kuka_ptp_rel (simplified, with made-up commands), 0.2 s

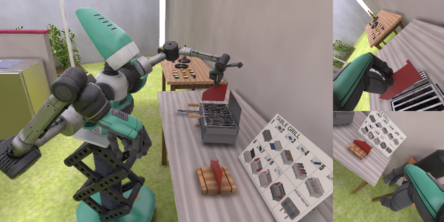R joints 141 102 -87 107 -73 100 167, 345 -457 365, 0 0 -100, 91 42 0, 32, tips 15 23 124, 24 71 126, 6 71 125, -10 41 66, -21 40 60. L joints 134 48 -128 78 78 -111 121, 533 448 258, -4 11 -99, 25 -96 -11, 0, tips 15 -41 123, 24 -53 125, 6 -51 125, -10 -43 56, -22 -42 51. Torso joints 226. Base. Camera 543 -854 709, -22 86 -45, 97 26 2

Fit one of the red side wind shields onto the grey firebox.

L: PTP_REL {A1 -0.47, A2 -0.48, A3 0.24, A4 -1.17, A5 0.51, A6 -0.33, A7 0.15}
L: GRIP(0.2)
L: SET_index({index_x -0.5, index_y 1.9, index_z -1.1})
